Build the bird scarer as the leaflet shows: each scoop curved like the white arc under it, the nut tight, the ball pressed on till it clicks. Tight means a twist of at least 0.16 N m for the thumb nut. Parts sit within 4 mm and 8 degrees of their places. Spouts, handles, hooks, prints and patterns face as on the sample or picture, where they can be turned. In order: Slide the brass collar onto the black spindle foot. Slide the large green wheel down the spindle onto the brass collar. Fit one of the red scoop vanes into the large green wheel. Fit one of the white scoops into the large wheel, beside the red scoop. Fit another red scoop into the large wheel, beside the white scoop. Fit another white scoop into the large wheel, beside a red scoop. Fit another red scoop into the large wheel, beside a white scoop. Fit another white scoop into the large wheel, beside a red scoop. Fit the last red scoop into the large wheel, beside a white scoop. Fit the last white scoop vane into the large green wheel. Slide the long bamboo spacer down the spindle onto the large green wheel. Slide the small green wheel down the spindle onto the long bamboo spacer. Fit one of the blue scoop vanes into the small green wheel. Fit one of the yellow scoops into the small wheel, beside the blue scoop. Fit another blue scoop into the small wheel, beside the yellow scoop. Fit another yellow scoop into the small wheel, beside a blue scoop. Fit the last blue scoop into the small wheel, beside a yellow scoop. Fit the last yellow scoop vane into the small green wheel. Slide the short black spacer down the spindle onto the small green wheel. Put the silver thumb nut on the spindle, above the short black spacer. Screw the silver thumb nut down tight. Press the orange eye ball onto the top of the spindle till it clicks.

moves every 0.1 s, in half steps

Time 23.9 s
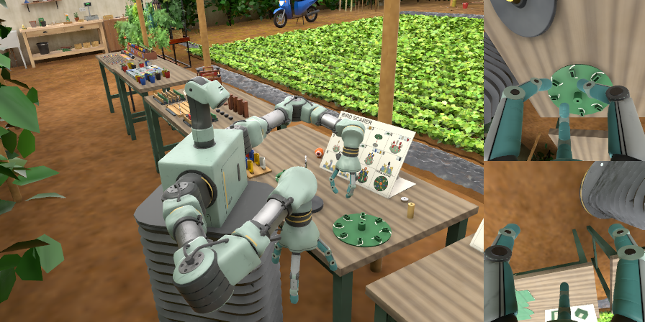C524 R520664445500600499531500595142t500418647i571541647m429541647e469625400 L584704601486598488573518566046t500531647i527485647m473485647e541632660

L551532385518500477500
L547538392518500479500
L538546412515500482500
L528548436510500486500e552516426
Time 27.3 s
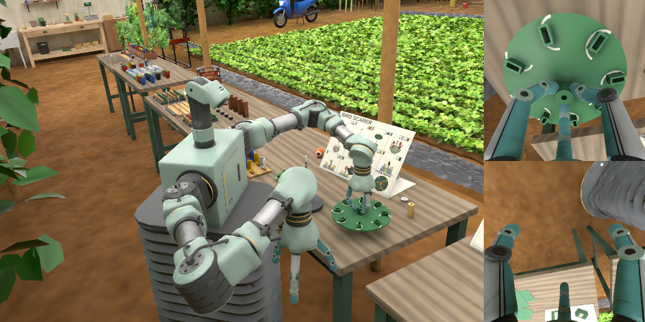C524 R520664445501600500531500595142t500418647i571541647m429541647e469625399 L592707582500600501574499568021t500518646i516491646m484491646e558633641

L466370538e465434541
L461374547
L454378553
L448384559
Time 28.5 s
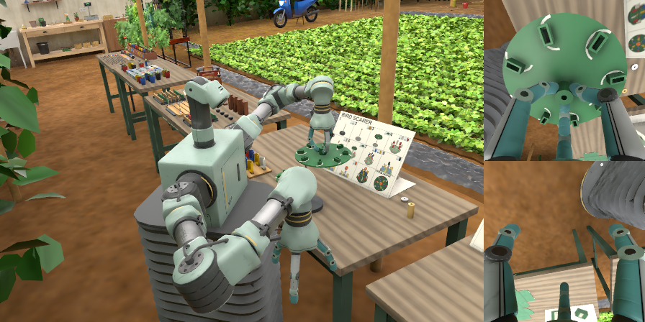C524 R520664445501600500531500595142t500418647i571541647m429541647e469625399 L562660618501600500574499567021t500517646i516491646m484491646e524623671

L421480593
L437496571
L454506551
L468514536
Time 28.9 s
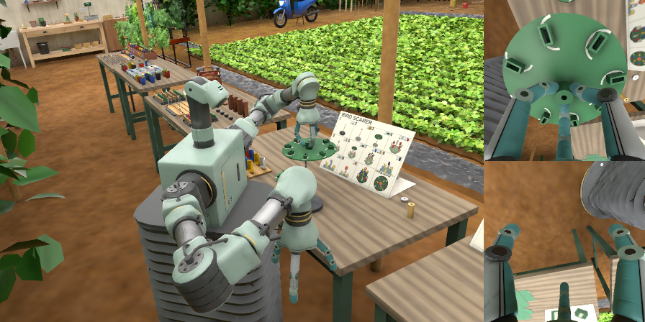C524 R520664445501600499531500595142t500418647i571541647m429541647e469625400 L552660630501600500574500567021t500517646i516491646m484491646e513635677

L477518526
L484520516
L492516507
hold
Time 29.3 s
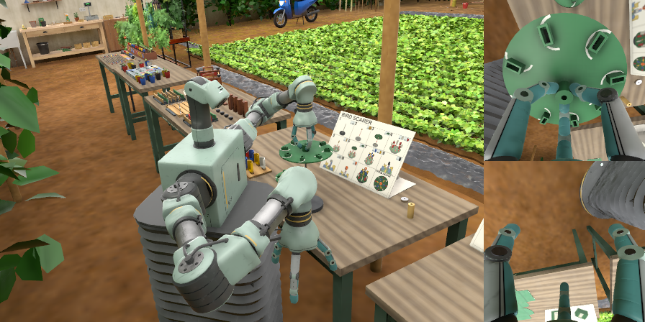C524 R520664445501600499531500595142t500418647i571541647m429541647e469625400 L549664633500600500574500567021t500517646i516491646m484491646e508638678

hold
hold
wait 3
L496502499498500501500e497496503
L497510499e493496504
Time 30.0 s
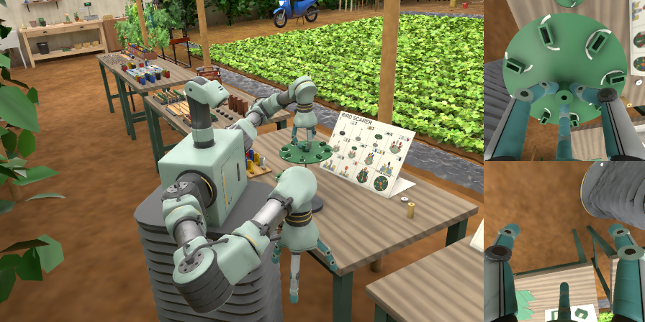C524 R520664445501600499531500595142t500418647i571541647m429541647e469625400 L550664633500600500574500568021t500517646i516491646m484491646e508638678

L497518499496500501500
L497518499
L497516499
L497512499
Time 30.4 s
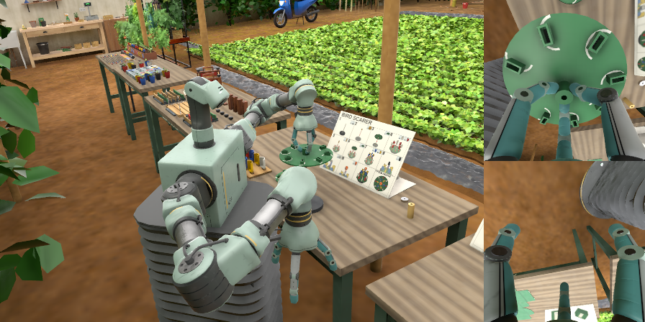C524 R520664445501600499531500595142t500418647i571541647m429541647e469625400 L549668633499600499574501567021t500517646i516491646m484491646e506639679

L497508499
hold
hold
hold
L497504499
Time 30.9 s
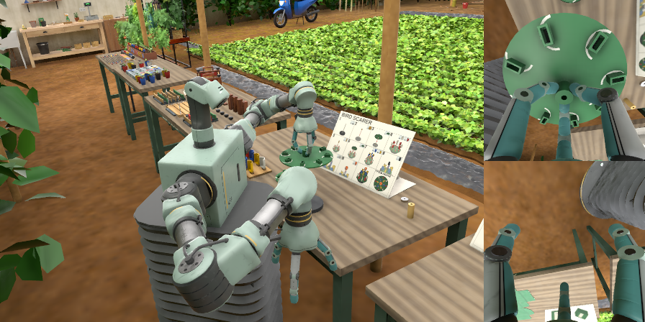C524 R520664445501600499531500595142t500418647i571541647m429541647e469625400 L549669633499600499574501568021t500517646i516491646m484491646e505640679

L497514499
L496528499
L496534501
L496534501
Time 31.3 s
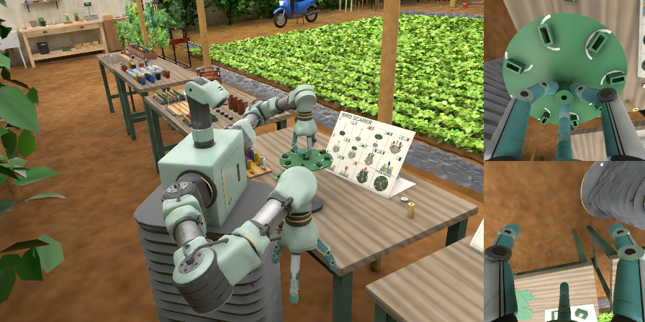C524 R520664445501600499531500595142t500418647i571541647m429541647e469625400 L549673633499600499574501568021t500517646i516491646m484491646e504641679

L497528499
L497516499
L497506499i473513483m528515481
hold
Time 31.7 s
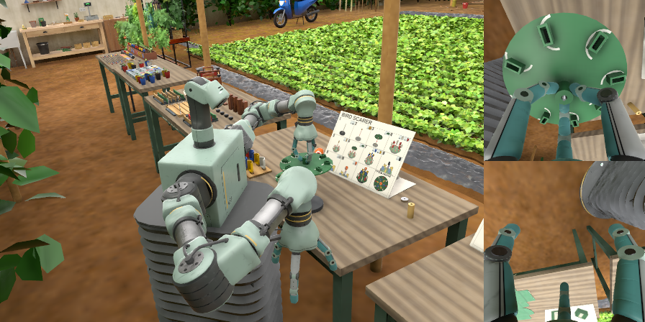C524 R520664445501600499531500595142t500418647i571541647m429541647e469625400 L549678633499600499574501568021t500517646i516491646m484491646e502642680

hold
hold
L498504501496500506500t500485492i478511487m523512486
L501512502491500511500t500488494i481509490m520510489
L501526504483500520500t500490495i484507492m517508491
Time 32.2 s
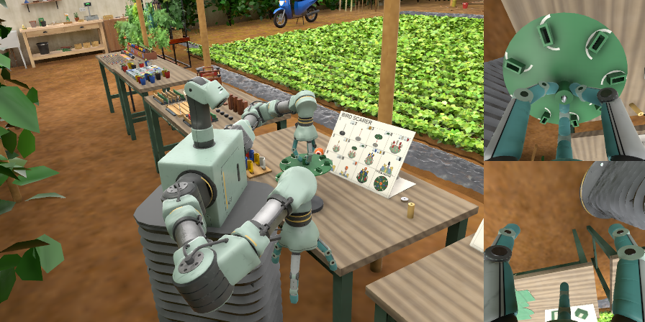C524 R520664445501600499531500595142t500418647i571541647m429541647e469625400 L549679633497600497574505567021t500518646i516490646m484491647e502642680

L501536504477500526500t500491496i486506493m516507492
L501544504472500530500t500492497i487505494m514506493
L501548504469500533500t500493498i488505495m513506494
L501550504469500533500t500494498
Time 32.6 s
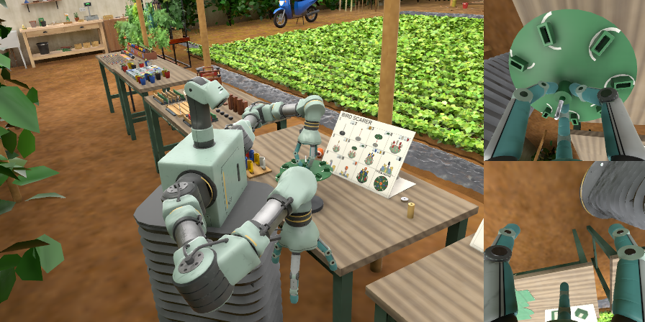C524 R520664445501600499531500595142t500418647i571541647m429541647e469625400 L550686633480596482571526565022t500517645i517489647m484490647e502643680

L501550502469500533500t500495498i489505495m512506494
L501550502473500528500
L498552501480500521500t500496499
L497560499487500513500t500497500
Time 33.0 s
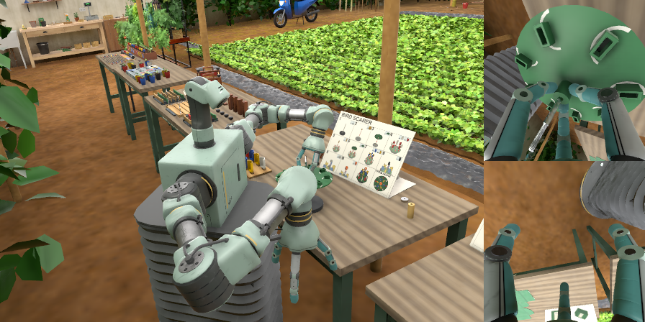C524 R520664445501600499531500595142t500418647i571541647m429541647e469625400 L550694634465588468565548559022t500516644i517489647m483489648e505642679

L495568497i489505495
L494572496t500498500
L494570496
L494560496
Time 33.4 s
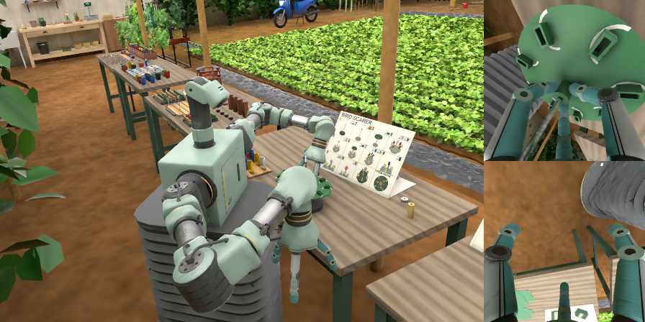C524 R520664445501600499531500595142t500418647i571541647m429541647e469625400 L550706634463586466564551558023t500517645i517489647m483489648e507641678

L495546497
L495532497
L495524497t500498500i491503496m510505495
L494516496t500499500i497501499m503502499
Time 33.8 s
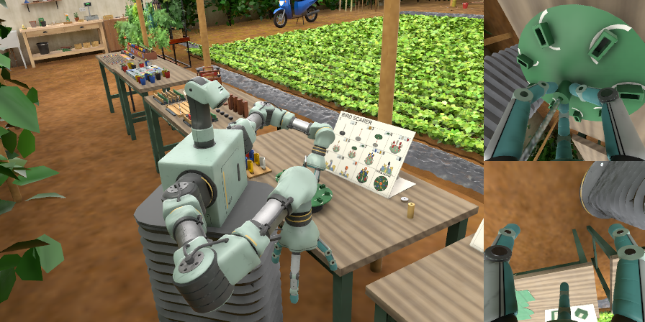C524 R520664445501600499531500595142t500418647i571541647m429541647e469625400 L550714634463586466564551558023t500517645i517489647m483489648e509641678

Lt500501500i501500500m499500500
Lt500502500i502499500m498499500
Lt500504500i503498500m498498499
Lt500504500i504498499m497498499
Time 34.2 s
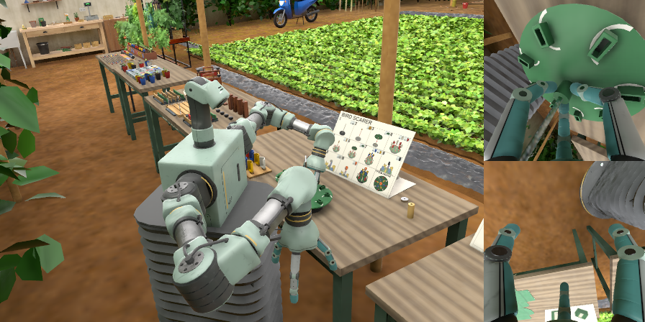C524 R520664445501600499531500595142t500418647i571541647m429541647e469625400 L550715634463586465563551558028t500520645i519489647m480488648e509641678

Lt500509501i506497499m494497499
L497496499t500510501m495498499
Lt500511502i503499500
Lt500510502m499500500
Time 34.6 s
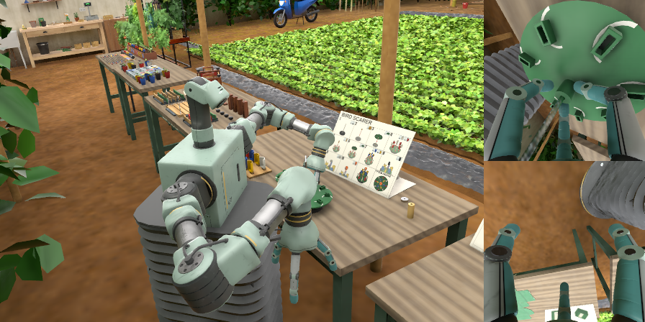C524 R520664445501600499531500595142t500418647i571541647m429541647e469625400 L550715633462586465563551558039t500526645i524486647m475485647e509641678

Lt500510503
hold
Lt500510503
hold
Lt500510503
hold
L501500502t500511504
L504492505
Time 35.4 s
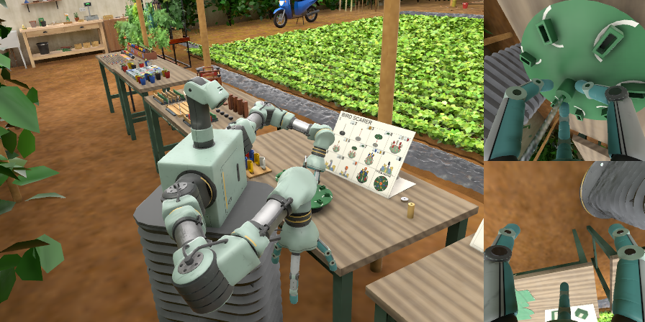C524 R519664445501600500531500595142t500418647i571541647m429541647e470625400 L549714633462586465563551558041t500528646i525486647m475485647e509641678

L507480508
L513462519503500497500t500511503
L514446529506500494500t500497501i496502500m504503500
L510440545513500487500t500482498i495502500m505503500
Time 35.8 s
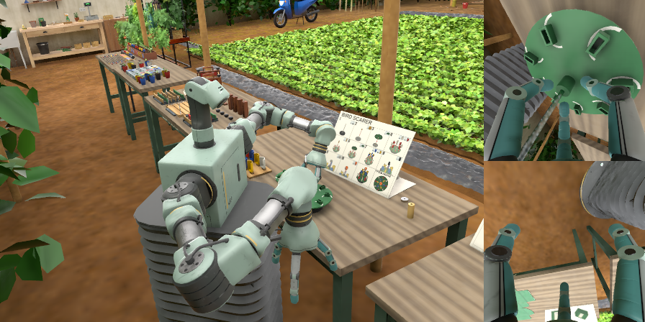C524 R520664445500600499531500595142t500418647i571541647m429541647e470625400 L552709636464587466564550559046t500537649i524486647m476486647e508641678

L500446557518500479500i495502500m505503500
L487458569525500473500i495503500m505503500
L475466578528500470500t500495499i495503500m505503500
L467476586531500467500t500497499i498502499m503502499
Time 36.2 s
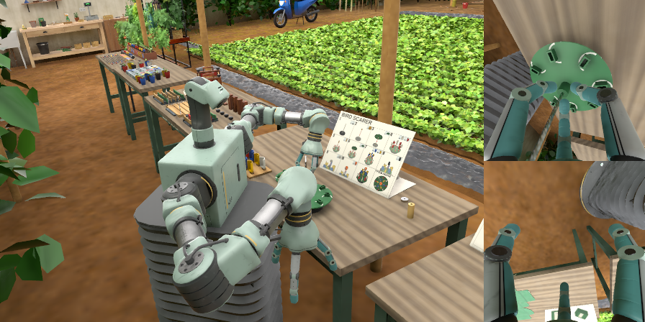C524 R520664445501600499531500595142t500418647i571541647m429541647e469625400 L551702647476595478570533564025t500519647i518489647m482489647e498643680

L461482593533500466500t500494498i494504497m507504497
L458486596533502466500t500500499i499501500m501501500
L455488601530502469500t500501500
L450490611520500479500
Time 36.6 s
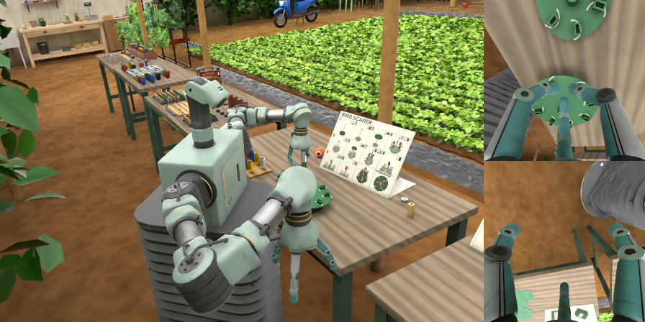C524 R520664445501600499531500595142t500418647i571541647m429541647e470625400 L545700663495600496574506567019t500517646i515491646m485492646e479645682

L448490618
L449490615e441494494
L458492602
L467494578
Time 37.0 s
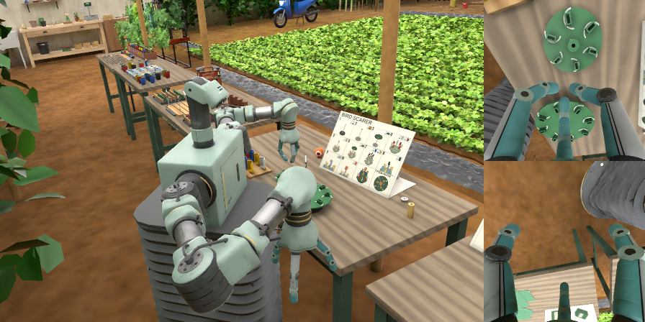C524 R520664445501600499531500595142t500418647i571541647m429541647e470625400 L537699683500600500574500568020t500518646i516491647m484491647e467645681

L477496552
L487496525
L492496509
hold
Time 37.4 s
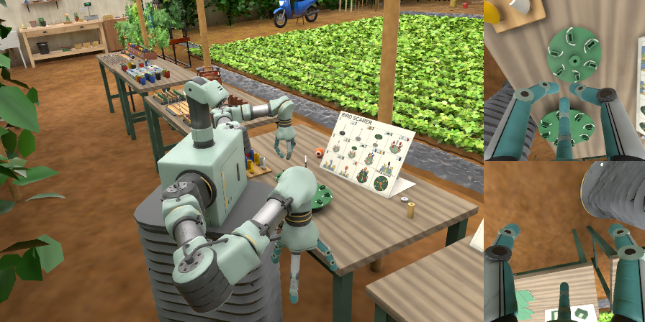C524 R520664445501600499531500595142t500418647i571541647m429541647e470625400 L534698690500600500574500567020t500518646i516491647m484491647e465643680

hold
hold
B498502500
B491506500
B480513501
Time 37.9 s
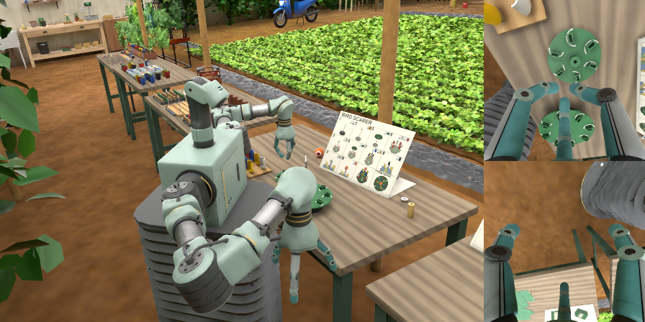C524 R519665445500600500531500595142t500418647i571541647m429541647e469625401 L534698690500600500574500568020t500518646i516491647m484491647e464643682

B468520502
B459527502
B451532502
B446535502
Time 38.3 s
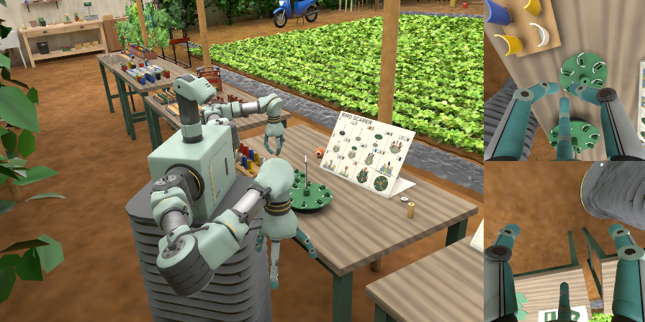C524 R507664460501600500530500595142t500418647i571541647m429541647e458625415 L521698705500600500573500568020t500518646i516491647m484491647e451643696

B443537503
B442538503
B443538503
B446535503
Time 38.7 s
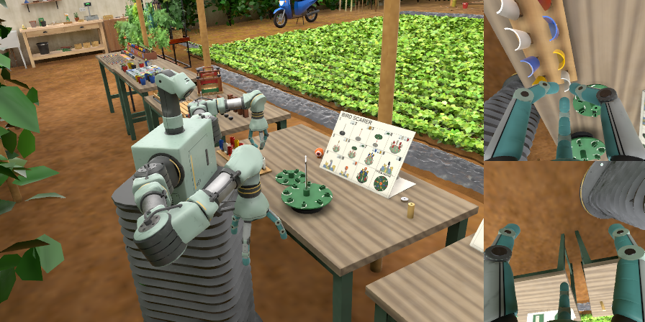C524 R491664482500600499530500595142t500418647i571541647m429541647e442625437 L503698728500600500573500568020t500518646i516491647m484491647e433643717

B451531502
B459527502
B468521501
B479514501
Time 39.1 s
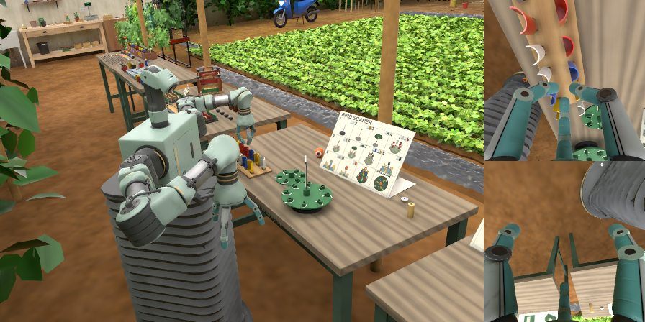C524 R478664499501600499529501596142t500418647i571541647m429541647e429625452 L488699744500600500572500569020t500518646i516491647m484491647e419643733

B489506501
hold
hold
hold
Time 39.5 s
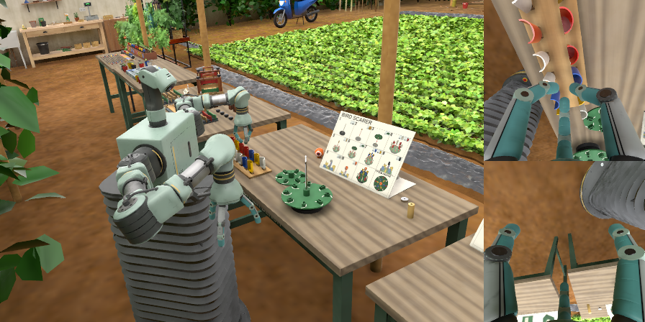C524 R477664501501600500529500596142t500418647i571541647m429541647e427625455 L486698746500600500572500569020t500518646i516491647m484491647e417643736

hold
L496500506
hold
hold
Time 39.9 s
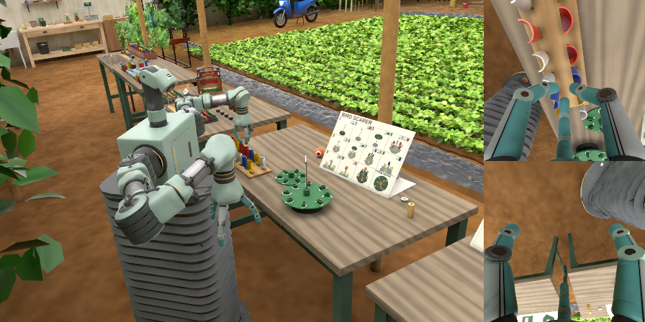C524 R477664501501600499529500596142t500418647i571541647m429541647e428625455 L486699747500600500572500569020t500518646i516491647m484491647e417643736

hold
L494494508
L490492520
L481490544500496500500
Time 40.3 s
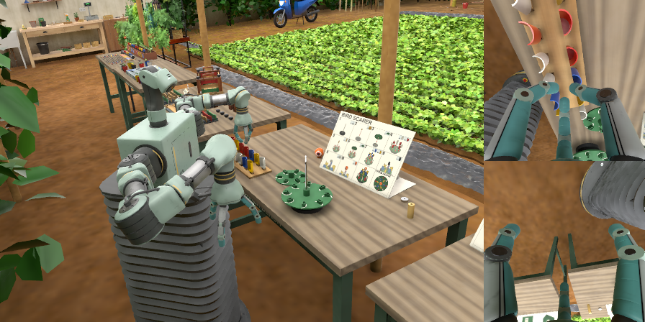C524 R477664501500600500529500596142t500418647i571541647m429541647e428625455 L486698748500600500572500569020t500518646i516491647m484491647e417643736

L474490561500490500500
L471490571500476500500
L471492571500464500500
R497498499 L474492569500456500500e504504501
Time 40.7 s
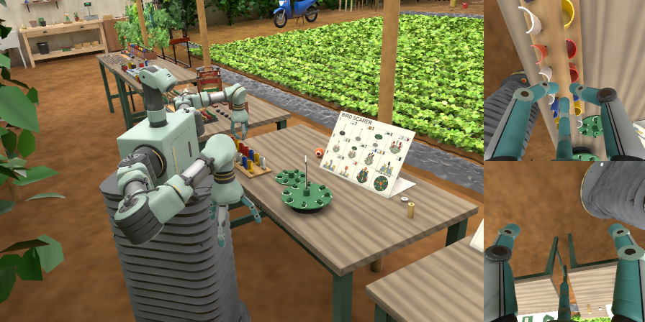C524 R477664501501600499529500596142t500418647i571541647m429541647e428625455 L482697759500600500564500577020t500518646i516491647m484491647e415641735

L476496569502454499500
L478498568502454499500
L478500568502454499500
L478500568500454500500
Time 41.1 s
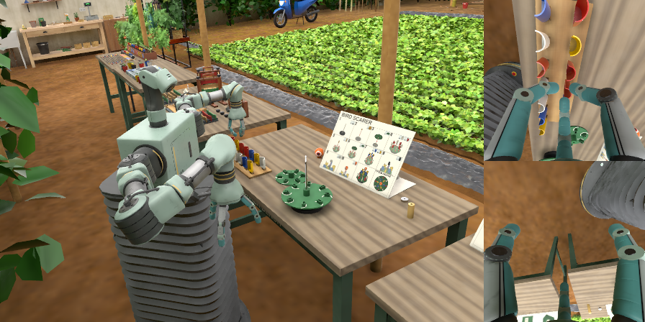C524 R477664501501600499529500596142t500418647i571541647m429541647e428625455 L478697770500600500541500591020t500518646i516491647m484491647e417642736

L478502568500452500500
L478502568500452500500
L478504568502452499500e533508506
L478504568502454499500
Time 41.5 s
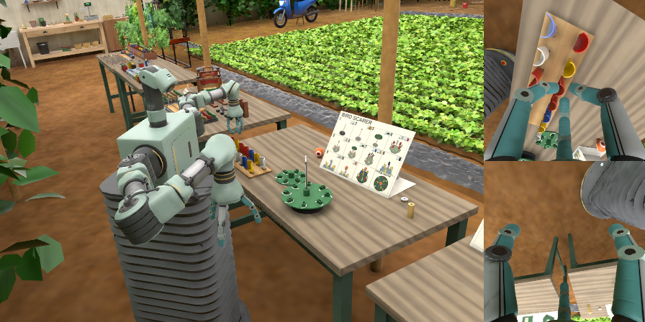C524 R477664501501600499529500596142t500418647i571541647m429541647e428625455 L475698782500600499514501599020t500518646i516491647m484491647e421642737

L478506568502454499500
L478510568501454502500
L479514566501454502500
L482524561500458500500
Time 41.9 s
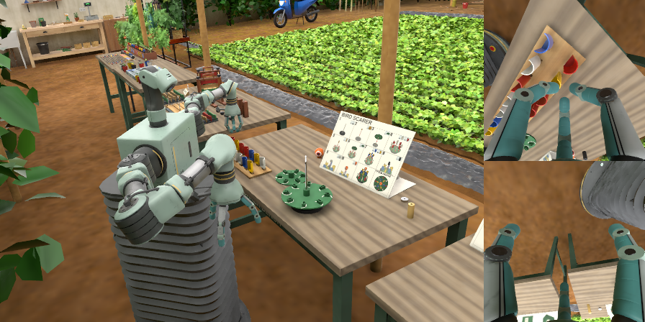C524 R477664501501600499529500596142t500418647i571541647m429541647e427625455 L471700794500600499487501599020t500518646i516491647m484491647e430642737

L483532552502464499500
L487534536502476499500
L490528520
L494516508
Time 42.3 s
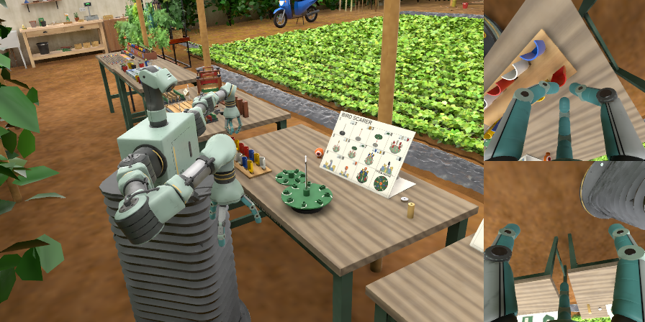C524 R477664501501600499529500596142t500418647i571541647m429541647e427625455 L469706801500600500471501596020t500518646i516491647m484491647e440644737

hold
hold
L497498499
hold
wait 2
